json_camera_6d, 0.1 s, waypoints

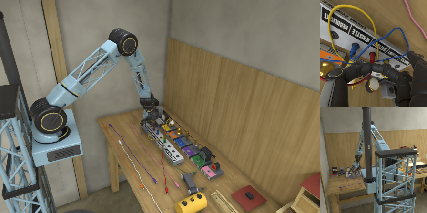R -48 142 1626, 14 68 72, -86 -28 43, 0, tips 0 -13 159, 30 93 177, 0 4 160, -30 93 177. Base. Camera 973, 5 -88 -47
{"arm": {"position": [-0.048, 0.142, 1.626], "rotation": [-0.491, 0.683, -0.540, -0.859, -0.277, 0.430], "gripper": 0.000, "thumb": [0.000, -0.013, 0.159], "index": [0.030, 0.093, 0.177], "middle": [0.000, 0.004, 0.160], "ring": [-0.030, 0.093, 0.177]}, "base": [0.000, 0.000, 0.000]}

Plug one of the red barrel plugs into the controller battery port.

{"arm": {"position": [-0.048, 0.142, 1.626], "rotation": [-0.488, 0.689, -0.535, -0.860, -0.276, 0.428], "gripper": 0.000, "thumb": [0.000, 0.001, 0.148], "index": [0.030, 0.103, 0.172], "middle": [0.000, -0.016, 0.144], "ring": [-0.030, 0.103, 0.172]}, "base": [0.000, 0.000, 0.000]}
